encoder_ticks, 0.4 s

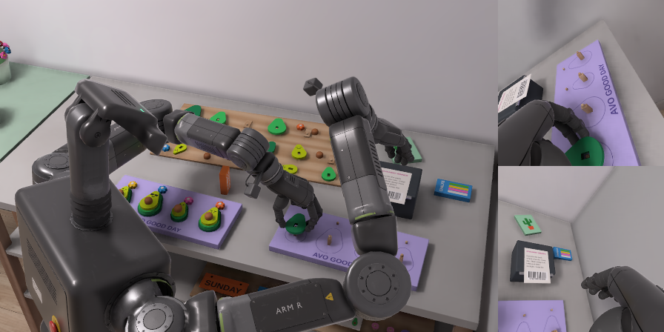R joints 109 30 -62 91 -114 103 -127, 570 -128 277, 0 0 -100, 100 0 0, 96, tips 15 -12 123, 21 106 124, 4 106 125, -13 107 122, -28 104 102. L joints 87 31 -75 111 60 -72 39, 495 11 53, -1 0 -100, -76 65 1, 41, tips 15 -19 124, 24 -75 125, 6 -75 125, -10 -43 56, -22 -42 50. Torso joints 181. Base. Camera -122 -769 1034, 42 65 -63, 83 -56 -3
3289,2384,1342,3087,751,3220,605,96,15,-12,123,21,106,124,4,106,125,-13,107,122,-28,104,102,3035,2403,1192,3313,2733,1229,2486,41,15,-19,124,24,-75,125,6,-75,125,-10,-43,56,-22,-42,50,181,0,0,2048

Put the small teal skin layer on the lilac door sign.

3289,2384,1342,3087,751,3220,605,96,15,-12,123,21,106,124,4,106,125,-13,107,122,-28,104,102,3018,2405,1185,3314,2714,1241,2487,26,16,-33,122,23,-68,123,6,-67,123,-10,-43,55,-21,-42,50,181,0,0,2048
